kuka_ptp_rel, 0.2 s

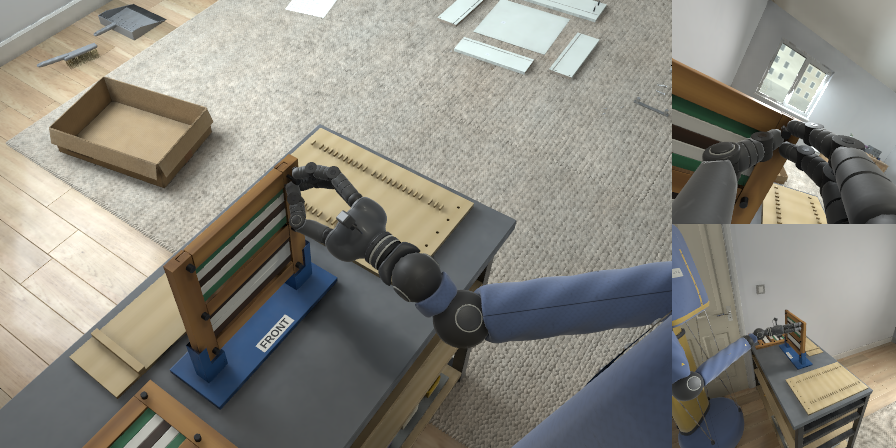R joints 28 21 -78 105 50 -22 85, 760 155 326, 91 40 6, 34 -84 41, 0, tips 0 -12 177, 15 13 179, -15 4 175. Torso joints 919. Base. Camera -31 377 1189, 61 -22 -76, -37 -93 -2

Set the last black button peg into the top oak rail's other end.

PTP_REL {A1 0.19, A2 -0.36, A3 0.20, A4 -0.58, A5 -0.34, A6 0.00, A7 0.27}
